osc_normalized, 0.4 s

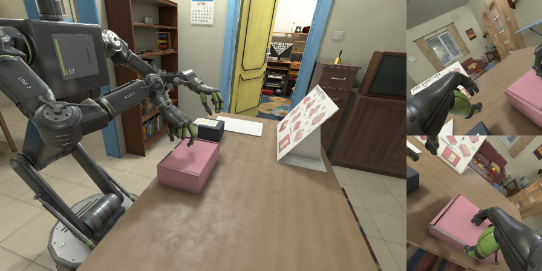R 490 14 881, 0 0 -100, 100 -3 0, 58, tips 15 10 125, 24 83 125, 6 83 126, -10 41 66, -21 39 60. L 557 216 941, 44 -30 -85, -83 23 -51, 24, tips 15 -27 125, 24 -66 126, 6 -66 125, -10 -40 66, -21 -39 59. Base. Camera 762 -591 1240, -26 85 -45, 95 32 5

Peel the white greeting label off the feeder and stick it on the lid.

[-0.003, -0.001, 0.053, 0.000, 0.000, 0.000, 0.14, 0.000, 0.034, 0.000, 0.000, -0.043, 0.000, 0.000, -0.048, 0.000, 0.000, 0.000, 0.000, 0.000, 0.000, 0.000, -0.392, 0.194, -0.101, -0.075, -0.193, 0.108, 0.27, 0.000, 0.019, 0.000, 0.000, -0.016, 0.000, 0.000, -0.015, 0.000, 0.000, 0.000, 0.000, 0.000, 0.000, 0.000, 0.000, 0.000, 0.000]
